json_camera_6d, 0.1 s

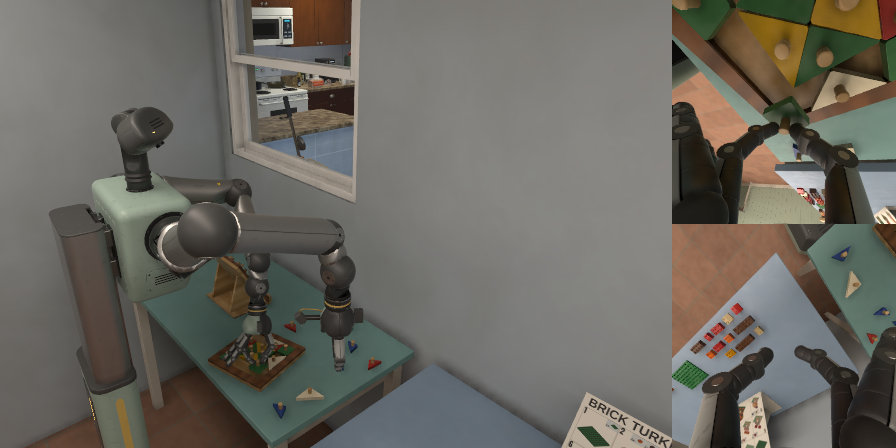R 3 314 1133, 0 92 40, -11 -40 91, 24, tips 0 -21 145, 23 103 129, 0 20 147, -23 103 129. L -249 430 1541, 0 100 5, 96 -1 29, 10, tips 0 15 145, 23 -98 133, 0 -13 147, -23 -93 137. Base. Camera 1091, 1 -91 -41
{"right": {"position": [0.003, 0.314, 1.133], "rotation": [-0.994, 0.042, -0.104, -0.112, -0.398, 0.910], "gripper": 0.024, "thumb": [0.000, -0.021, 0.145], "index": [0.023, 0.103, 0.129], "middle": [0.000, 0.020, 0.147], "ring": [-0.023, 0.103, 0.129]}, "left": {"position": [-0.249, 0.430, 1.541], "rotation": [-0.295, -0.045, 0.954, 0.956, -0.014, 0.295], "gripper": 0.010, "thumb": [0.000, 0.015, 0.145], "index": [0.023, -0.098, 0.133], "middle": [0.000, -0.013, 0.147], "ring": [-0.023, -0.093, 0.137]}, "base": [0.000, 0.000, 0.000]}

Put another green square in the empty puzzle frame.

{"right": {"position": [0.003, 0.314, 1.133], "rotation": [-0.994, 0.041, -0.104, -0.112, -0.398, 0.910], "gripper": 0.024, "thumb": [0.000, -0.022, 0.145], "index": [0.023, 0.103, 0.129], "middle": [0.000, 0.020, 0.147], "ring": [-0.023, 0.103, 0.129]}, "left": {"position": [-0.248, 0.440, 1.545], "rotation": [-0.292, -0.048, 0.955, 0.956, -0.007, 0.292], "gripper": 0.000, "thumb": [0.000, 0.013, 0.144], "index": [0.023, -0.098, 0.133], "middle": [0.000, -0.008, 0.145], "ring": [-0.023, -0.098, 0.133]}, "base": [0.000, 0.000, 0.000]}
